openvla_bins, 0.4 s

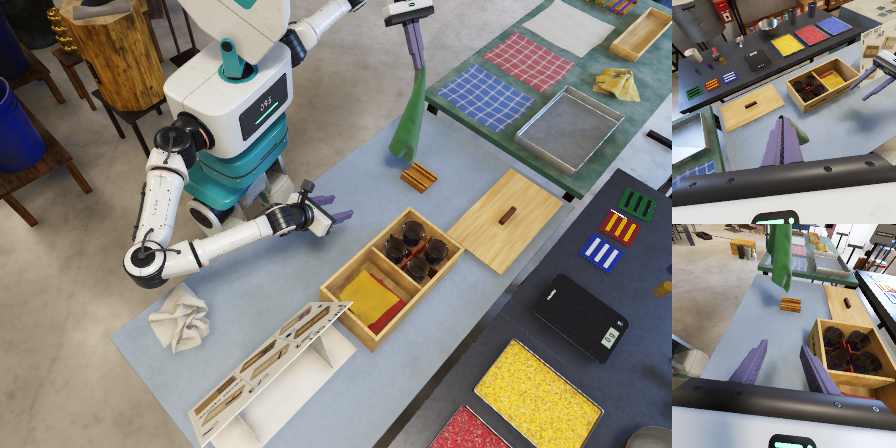R 10 -47 1246, 54 -15 83, 72 60 -36, 61. L 232 -441 1229, 26 93 26, -91 33 -24, 2. Base. Camera 1211, 4 -54 -84

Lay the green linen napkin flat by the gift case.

127 119 133 140 139 122 121 111 151 114 125 149 160 2 128 128 128
